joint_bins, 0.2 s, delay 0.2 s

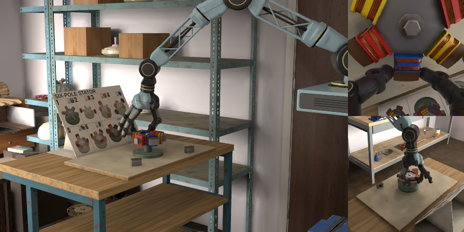R joints -29 56 -4 78 -3 38 -31, 816 363 954, 16 -1 -99, 48 87 7, 38, tips 0 -31 175, 30 95 176, 0 30 177, -30 94 176. Torso joints 634. Camera -572 1931 1385, 60 -78 -17, -79 -61 0

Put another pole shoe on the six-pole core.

126 121 129 129 129 135 130 72 128 128 128 128 132 126 128 128 128 128 132 126 128
